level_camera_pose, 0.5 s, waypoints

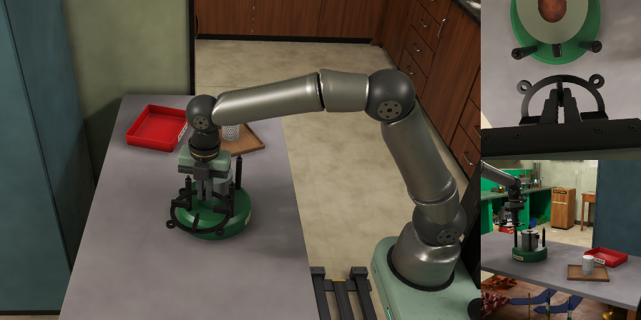R -47 770 860, 0 100 1, 99 0 -16, 7. Base. Camera 1753, 3 61 79, 100 -5 0
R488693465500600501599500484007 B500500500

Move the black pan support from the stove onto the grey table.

R487720456500600500599500485000
